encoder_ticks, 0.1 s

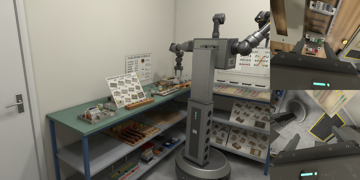R joints -30 146 61 115 -78 47 100, 419 -260 530, 0 0 -100, 90 -44 0, 110. L joints 79 75 -103 65 -67 7 -88, 397 700 123, 0 0 -100, 18 -98 0, 65. Torso joints 900. Base. Camera -1759 -1061 635, 60 76 -25, 78 -63 -1
1706,3714,2744,3361,1165,2581,3186,110,2947,2903,872,2788,1288,2133,1047,65,900,0,0,2048

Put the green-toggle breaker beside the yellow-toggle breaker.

1705,3713,2744,3361,1165,2581,3185,110,2923,2898,871,2790,1312,2135,1060,65,900,0,0,2048
